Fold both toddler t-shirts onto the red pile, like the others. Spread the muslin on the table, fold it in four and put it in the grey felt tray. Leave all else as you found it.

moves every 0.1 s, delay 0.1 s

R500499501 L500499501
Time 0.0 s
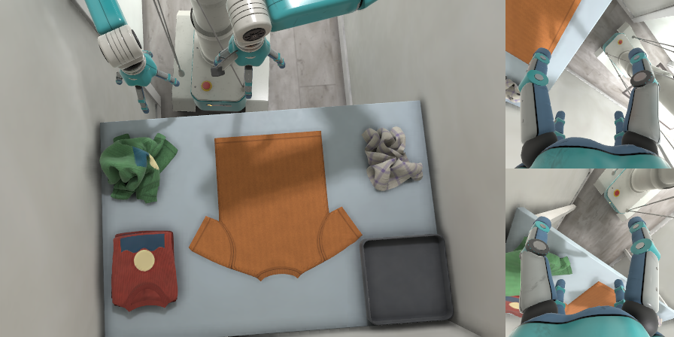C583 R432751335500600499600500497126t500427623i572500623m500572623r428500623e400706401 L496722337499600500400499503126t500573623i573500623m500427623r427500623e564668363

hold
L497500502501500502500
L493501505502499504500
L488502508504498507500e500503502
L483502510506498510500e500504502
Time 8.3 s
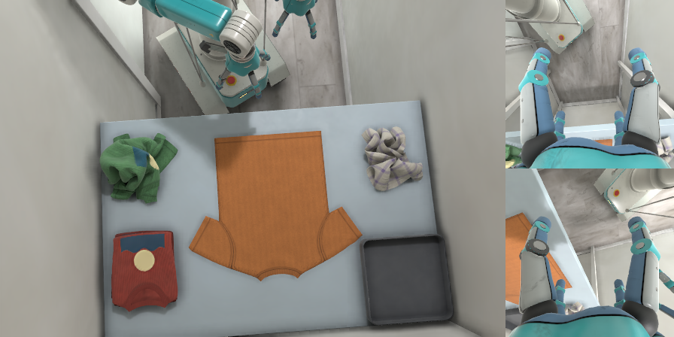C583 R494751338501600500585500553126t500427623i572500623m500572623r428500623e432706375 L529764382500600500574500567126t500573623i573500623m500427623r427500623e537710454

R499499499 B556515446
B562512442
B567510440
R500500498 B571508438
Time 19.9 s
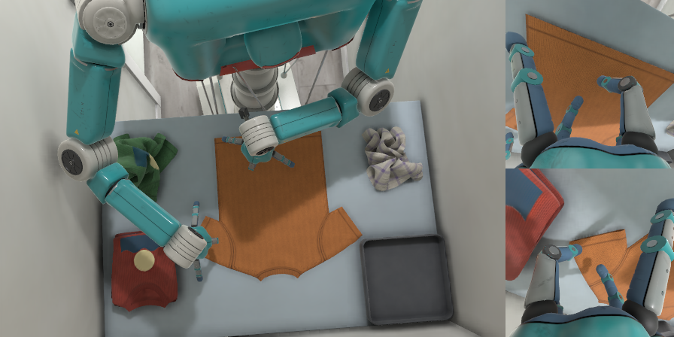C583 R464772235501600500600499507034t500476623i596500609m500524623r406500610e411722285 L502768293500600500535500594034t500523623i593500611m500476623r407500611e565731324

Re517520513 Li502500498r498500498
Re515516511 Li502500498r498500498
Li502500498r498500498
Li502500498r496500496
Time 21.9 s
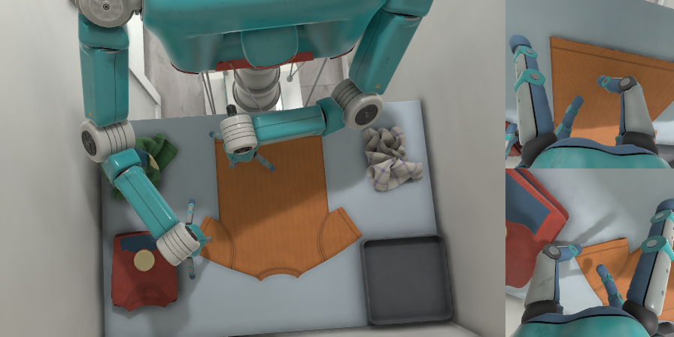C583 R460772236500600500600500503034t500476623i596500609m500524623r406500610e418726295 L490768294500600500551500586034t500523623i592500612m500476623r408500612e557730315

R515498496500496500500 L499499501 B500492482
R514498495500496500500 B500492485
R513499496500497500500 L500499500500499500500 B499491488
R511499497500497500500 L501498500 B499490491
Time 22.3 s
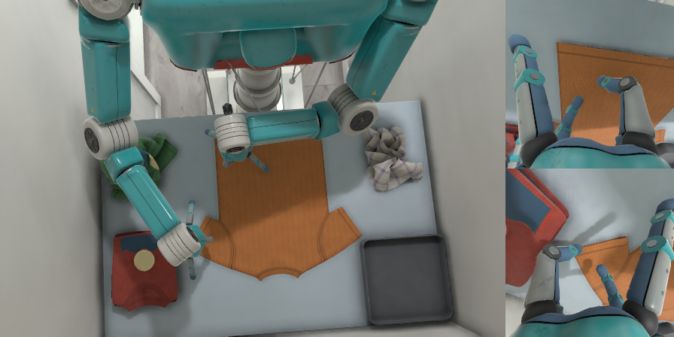C583 R461772236500600500600500504034t500476623i596500609m500524623r406500610e420724296 L487768294500600500554500584034t500523623i592500612m500476623r408500612e555730313

R509498498 L502498501500499500500 B500490493
R506498499499499500500 L502499500500499500500
R505499499500498500500 L503499499500498500500
R505498499 L503499500
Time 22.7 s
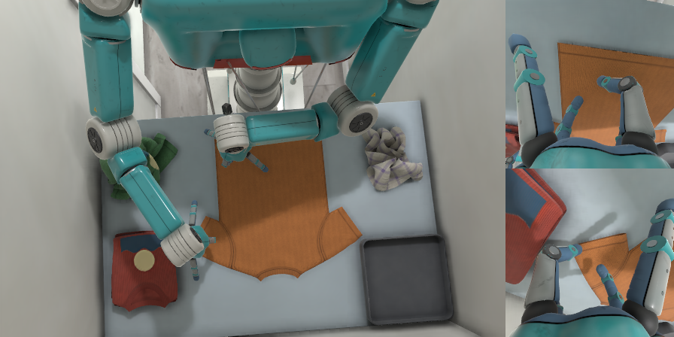C583 R463772235500600500600500506034t500476623i596500609m500524623r406500610e422723296 L488768294500600500553500585034t500523623i592500612m500476623r408500612e556731312

R504498499
hold
hold
B500500500
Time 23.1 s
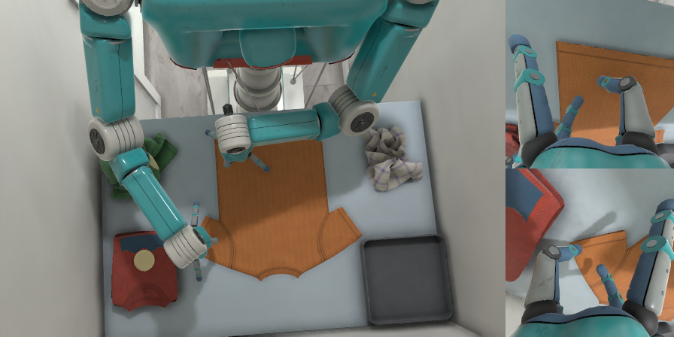C583 R464772235500600500600500506034t500476623i596500609m500524623r406500610e423722295 L488768294500600500553500585034t500523623i592500612m500476623r408500612e556731312

Le503494492
Le507486481
Le509479474
L501499500e508476473
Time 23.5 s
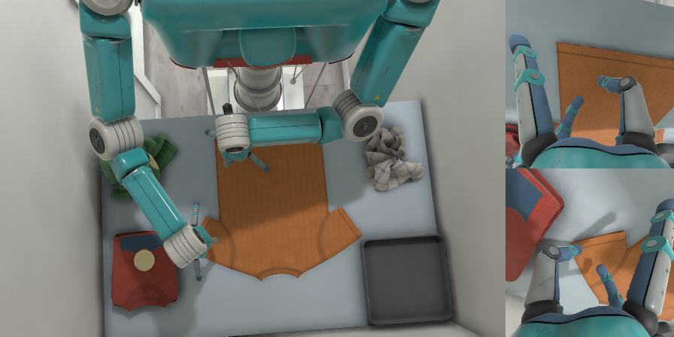C583 R464772235500600500600500506034t500476623i596500609m500524623r406500610e423722295 L488768294500600500553500585034t500523623i592500612m500476623r408500612e558725306

L501499500e506474475
Le504472476
Le502470477
Le500469479
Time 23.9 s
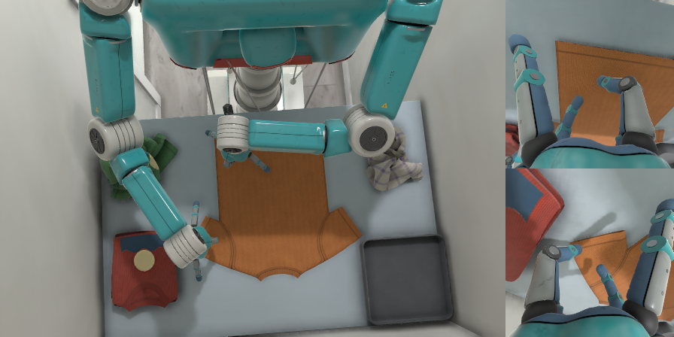C583 R464772235500600500600500506034t500476623i596500609m500524623r406500610e423722295 L488768294500600500553500585034t500523623i592500612m500476623r408500612e560717298

L499498500500498500500e498478486
L497498501500496500500e497492496
L495499503500493500500e496501502
R501498500 L493500504500490500500
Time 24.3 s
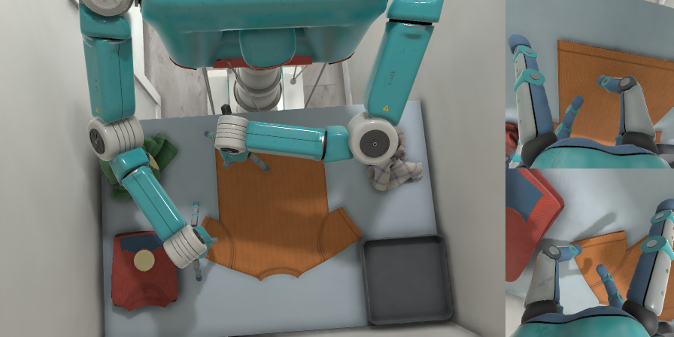C583 R464772235500600500600500506034t500476623i596500609m500524623r406500610e423722295 L487768294500600500548500588034t500523623i592500612m500476623r408500612e559708292

R501499500 L492501504500488500500
R501500500 L491501504500486501500
R500500500 L491501505499485501500
R500500500500499500500 L491502504499485500500
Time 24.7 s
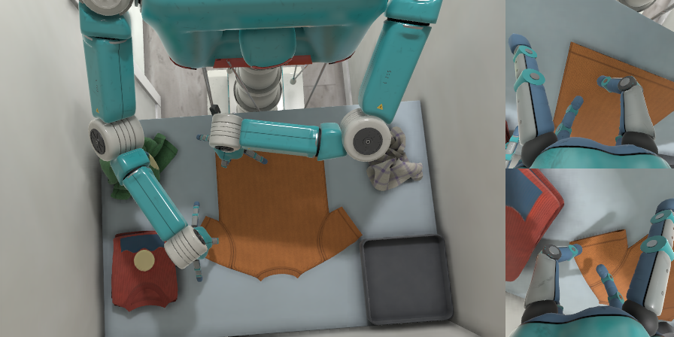C583 R464772235500600500600500506034t500476623i596500609m500524623r406500610e423722295 L483769296500600500529500596034t500523623i592500612m500476623r408500612e556710294

R500501500 L491503504500486500500
R500501501 L492504504500486500500
R500501501499500500500 L493504503499485500500
R500502501 L492505504499485500500
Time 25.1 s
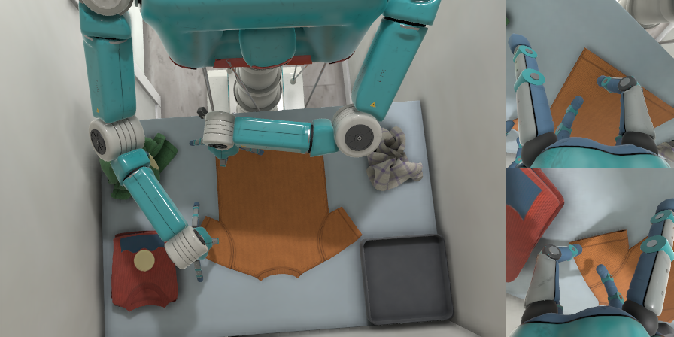C583 R464773235500600500600500507034t500476623i596500609m500524623r406500610e424722295 L480771297500600500510500599034t500523623i592500612m500476623r408500612e553712296

R500504501 L493509504500488500500
R500507501 L494512504500492500500
R500508500 L496513502500496500500
R500507500 L497511502500498500500
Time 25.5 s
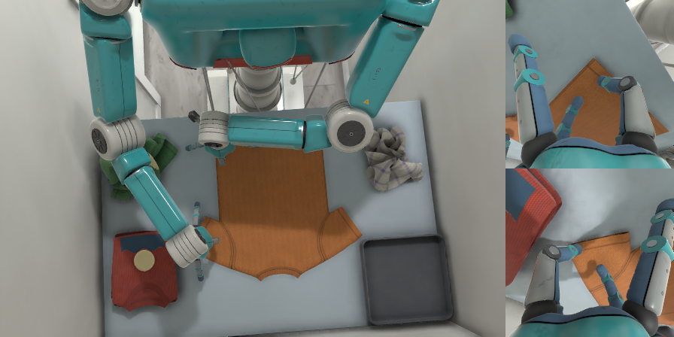C583 R464777235500600500600500507034t500476623i596500609m500524623r406500610e424723296 L477776298500600500494500600034t500523623i592500612m500476623r408500612e549716301

R500503501 L499506502
R500500501 L500501501500499501500
hold
L500499500
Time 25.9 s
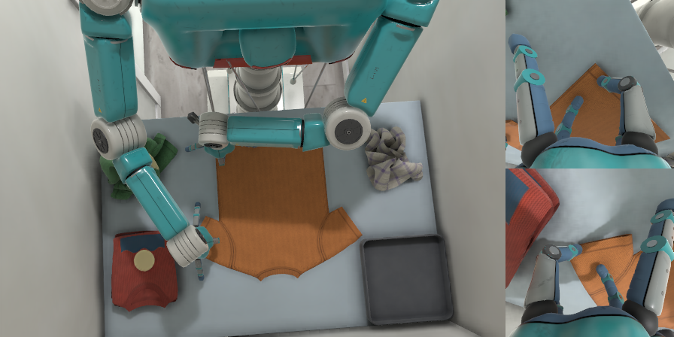C583 R464778235500600500600500507034t500476623i596500609m500524623r406500610e424723296 L477778298500600500492500600034t500523623i592500612m500476623r408500612e549717301

hold
R500499501 L500500501
R500500501
R500502501 L500501501
R500502501 L500502501
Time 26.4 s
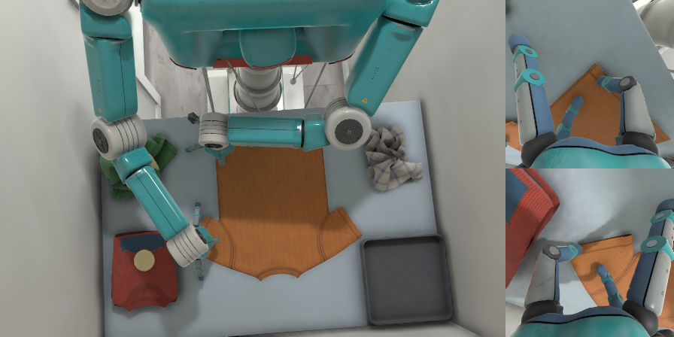C583 R464778235500600500600500507034t500476623i596500609m500524623r406500610e424723296 L477778298499600500492500600034t500523623i592500612m500476623r408500612e549717301

R500502501
R500501501 L500501500
R500501501 L500501500
R500501500 L500501501
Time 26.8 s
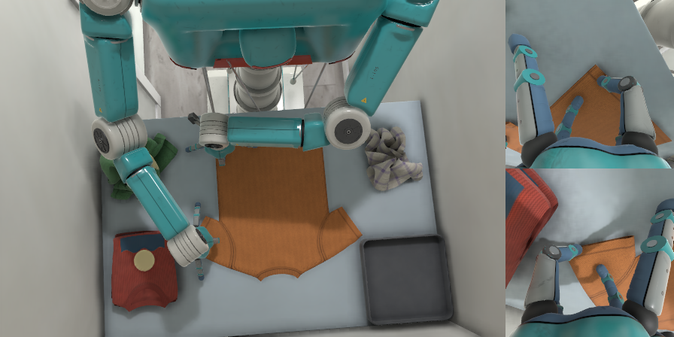C583 R464780235500600500600500507034t500476623i596500609m500524623r406500610e425724296 L477779298500600500492500600034t500523623i592500612m500476623r408500612e549718302

R500501500 L500501501
R500501501 L500501501
R500502501 L500502501
L500502500
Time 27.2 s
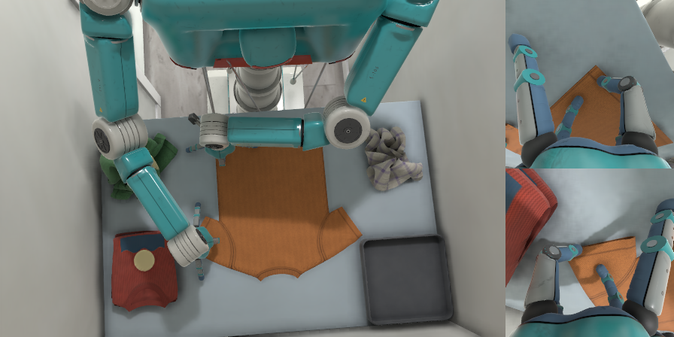C583 R464780235500600500600500507033t500476623i596500609m500523623r406500610e425724296 L477780299500600500492500600034t500523623i592500612m500476623r408500612e549718302

R500501501 L500501500
Lt500501501
Lt500502501m500500501
hold
Rt500501501m500500501r498500498 Lt500500501m500501501
Rt500504500m500496500 Lt500496500m500505500
R500502501t500505500 Lt500495500
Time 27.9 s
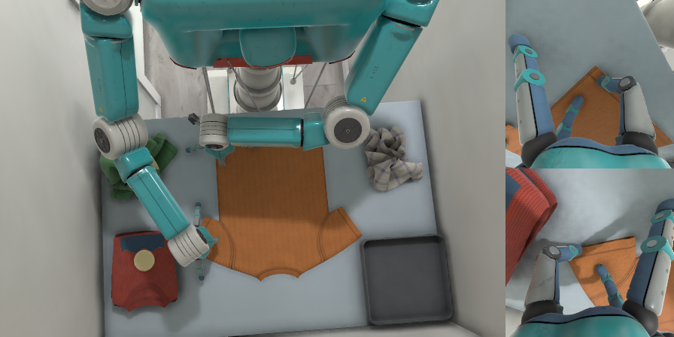C583 R464780235500600499600500507032t500478623i596500609m500523623r406500611e425724296 L477780299499600500493500600032t500522623i592500612m500477623r408500612e549718302

Rt500505500m500495500 Lt500495500m500505500
Rt500504500m500496500 Lt500496500m500505500
Rt500504500m500496500 Lt500496500m500505500
Rt500504500m500496500 Lt500496500m500505500
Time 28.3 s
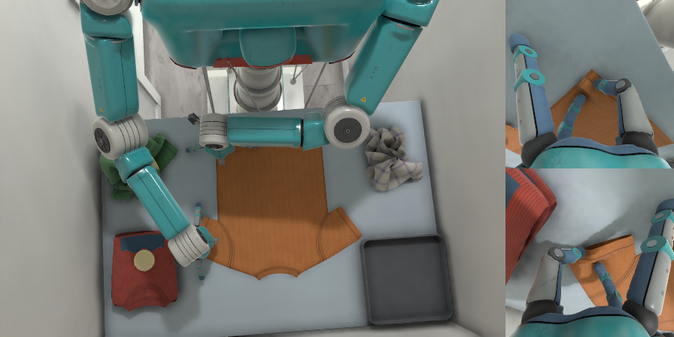C583 R465780235500600499600500507022t500483623i596500609m500518623r406500611e425724296 L477780298499600500493500600021t500516623i592500612m500482623r408500612e549718302

Rt500504501m500496501 Lt500496500m500505500
Rt500503501m500496501 Lt500496500m500505500
R499502501t500504501m500496501 L500502501t500496501m500505500
Rt500504500m500495500 Lt500497501m500505500
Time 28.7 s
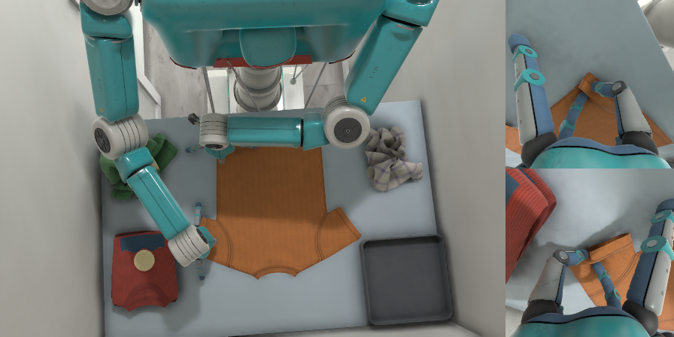C583 R465780235500600499600500507011t500489623i596500609m500514623r406500611e425724296 L477780298499600500492500600010t500511623i592500612m500487623r408500612e549718302

Rt500505500m500494500 Lt500496500m500505500
Rt500505500m500494500 L501501500t500496500m500505500
Rt500504500m500495500 Lt500496500m500500499
Rt500504500m500495500 L501502501500500499500t500495500m500500499
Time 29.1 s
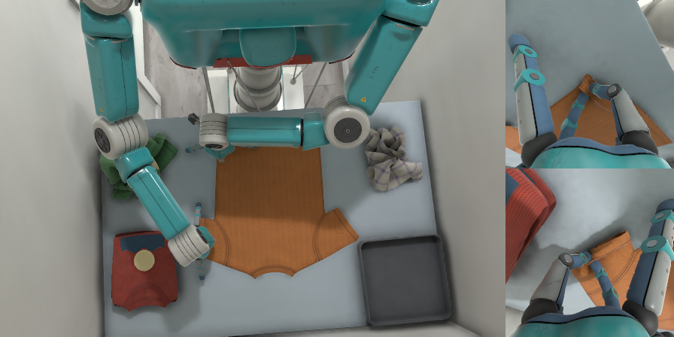C583 R465780235500600499600500507001t500494623i596500609m500509624r406500611e425724296 L476780298499600500493500600004t500507623i592500612m500490624r408500612e549718302

Rt500505500m500499500 Lt500495500
Rt500504498m500494497 Lt500498498m500506498
R499502501t500518488i498500502m500474482r499500499 Lt500485489i502500498m500526484r498500498
Rt500528475i496500504m500460462r502500502 L501501499t500475477i499500500m500539466r501500500
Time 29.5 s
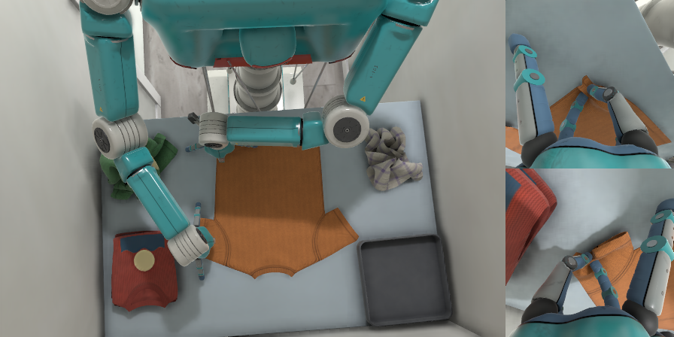C583 R465780235500600499600500507000t500496624i596500609m500509624r406500611e425724296 L477780299500600500493500600001t500504622i592500612m500489623r408500612e548718302

R499502501t500533468i495500505m500456450r505500504 Lt500470471i497500502m500542455r503500502
Rt500532469i494500505m500456451r506500504 L500501501t500471472i496500503m500541456r504500503
Ri494500505r506500504 Li497500502r503500502
Ri494500504r505500504 L500501501
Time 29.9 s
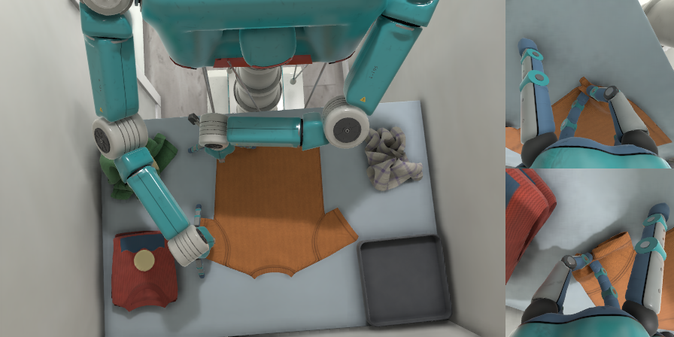C583 R465780235500600499600500507000t500496623i590500614m500509624r413500616e425724296 L477781298500600500493500600000t500503621i585500617m500490622r415500617e548718302

R499502501r506500504 L500502501
Ri497500502 Li501500499r499500499
R499503501i496500503r503500502
Ri495500503r502500501 L500501501
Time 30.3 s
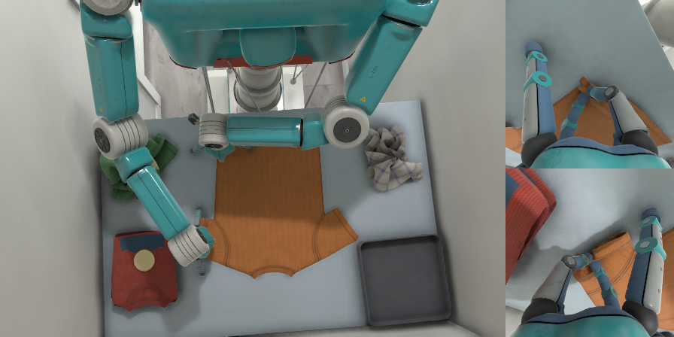C583 R465780235500600499600500507000t500496623i585500617m500509624r418500619e425724296 L477781298500600499493501600000t500503621i582500620m500490622r418500620e548718302

R499502501i497500502
Ri500500499
Ri500500499r502500501 L500502501
Ri499500500
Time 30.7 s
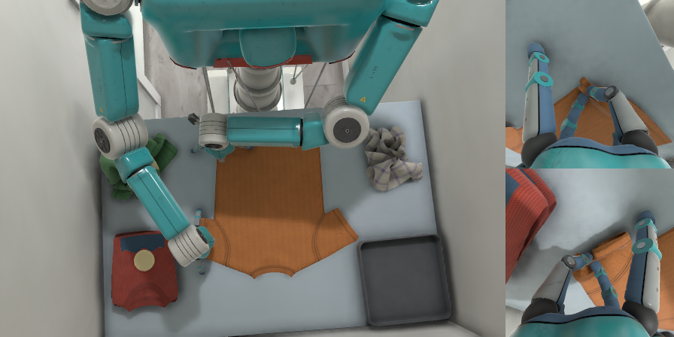C583 R465780235500600499600500507000t500496623i582500619m500509624r419500620e425724296 L477781298500600499493501600000t500503621i581500620m500490622r419500620e548718302

Ri495500502r502500501 L500501501
Ri494500503
hold
Rr501500501
hold
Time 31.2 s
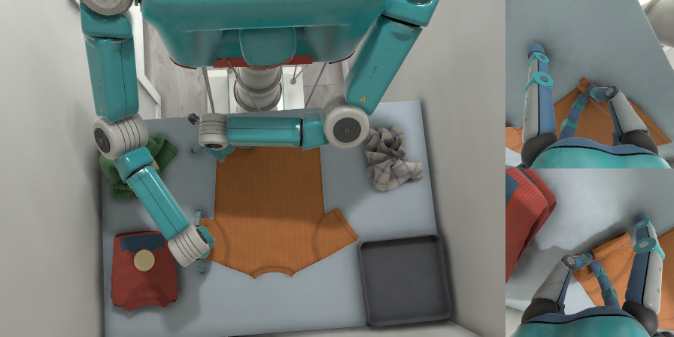C583 R465780235500600499600500507000t500496623i576500622m500509624r421500621e425724296 L477781298500600499493501600000t500503621i581500620m500490622r419500620e548718302

Rr501500500
Rr498500499
Rr498500499
Rr500500499
Rr499500499
Rr500500499
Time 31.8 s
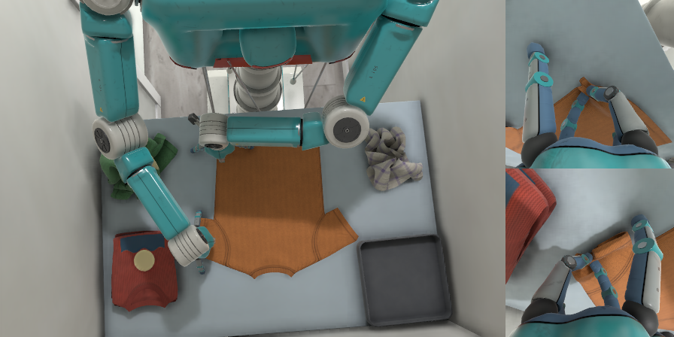C583 R465780235500600499600500507000t500496623i576500622m500509624r421500621e425724296 L477781298500600499493501600000t500503621i581500620m500490622r419500620e548718302

Rr503500501
hold
Rr504500502
hold
R500499501 L501500501
R501495501 L501497501
R504489500 L502494501
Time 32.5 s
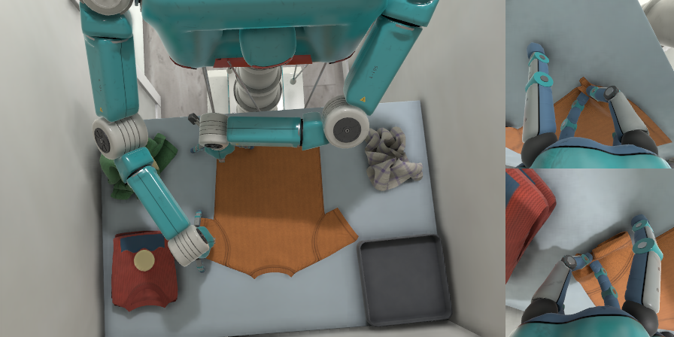C583 R465780235500600500600500507000t500496623i576500622m500509624r425500622e425724296 L477780298500600500493500600000t500502621i581500620m500490622r419500620e549718302

R507483500 L502491501
R509480501 L503490501
R510480502 L504490501
R512481502 L505490501500500501500
